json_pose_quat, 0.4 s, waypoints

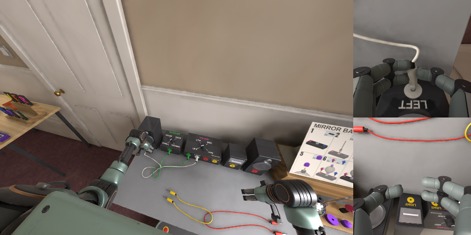R 354 -281 176, 17 4 -98, -25 97 0, 26, tips 0 -22 129, 12 21 130, -12 21 130. L 507 348 33, 15 -1 -99, 7 100 0, 6, tips 0 13 129, 12 -10 131, -12 -11 131. Base. Camera 131 22 815, 69 19 -70, 26 -96 0
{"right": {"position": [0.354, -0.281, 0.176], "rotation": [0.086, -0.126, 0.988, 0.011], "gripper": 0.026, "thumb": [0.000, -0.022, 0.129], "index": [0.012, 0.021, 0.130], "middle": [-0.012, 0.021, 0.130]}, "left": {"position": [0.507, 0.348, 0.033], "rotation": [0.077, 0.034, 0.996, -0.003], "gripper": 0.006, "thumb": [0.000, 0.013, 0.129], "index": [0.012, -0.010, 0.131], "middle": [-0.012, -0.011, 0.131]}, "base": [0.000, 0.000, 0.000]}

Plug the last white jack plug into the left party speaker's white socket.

{"right": {"position": [0.354, -0.281, 0.177], "index": [0.012, 0.022, 0.130], "middle": [-0.012, 0.022, 0.130]}, "left": {"position": [0.533, 0.348, 0.036], "rotation": [0.078, 0.034, 0.996, -0.002], "gripper": 0.000, "thumb": [0.000, -0.005, 0.116], "index": [0.012, 0.006, 0.120], "middle": [-0.012, 0.006, 0.120]}}
